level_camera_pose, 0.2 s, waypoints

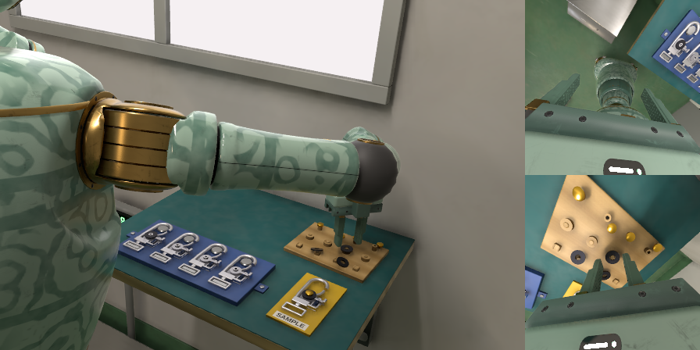R 220 584 946, 0 100 0, 96 0 28, 36. L -416 430 900, 0 100 0, 98 0 -20, 110. Camera 629, 2 42 91, 100 -6 0
R555646487500600500596500528036 L396607475500600500598500480110

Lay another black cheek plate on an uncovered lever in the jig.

R555648487500600500596500527036 L396607475500600500598500479110
